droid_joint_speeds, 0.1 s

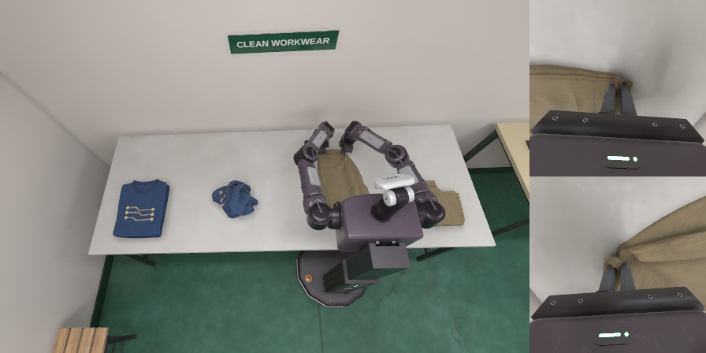R joints 87 -7 -124 34 -63 29 48, 625 -24 24, 0 9 -100, -100 -1 0, 8. L joints 89 10 -121 49 -60 24 46, 624 112 22, 0 -12 -99, 100 1 0, 8. Torso joints 722. Base. Camera -283 409 1554, 44 4 -90, -1 -100 -4

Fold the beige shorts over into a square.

[-0.04, -0.10, -0.13, -0.22, 0.01, 0.17, -0.07, 0.63, 0.01, 0.01, 0.01, 0.01, 0.00, -0.01, 0.01, 0.82, 0.000, 0.000, 0.000, 0.00]
